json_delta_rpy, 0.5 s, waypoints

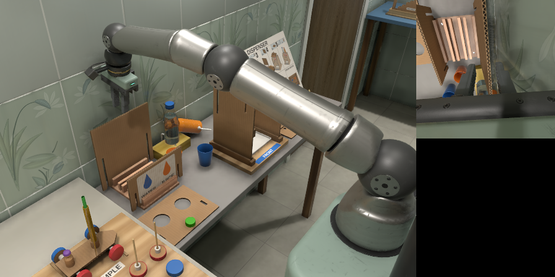R 790 73 288, 15 0 -99, 99 1 15, 31. Base. Camera -72 664 881, 53 -62 -58, -76 -65 0

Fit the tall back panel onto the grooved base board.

{"arm": {"position": {"x": 8.8, "y": 0.2, "z": -53.8}, "rotation": {"roll": 0.0, "pitch": 1.6, "yaw": 0.0}}, "base": {"forward": 0.0, "left": -0.2, "turn_left": 0.0}}
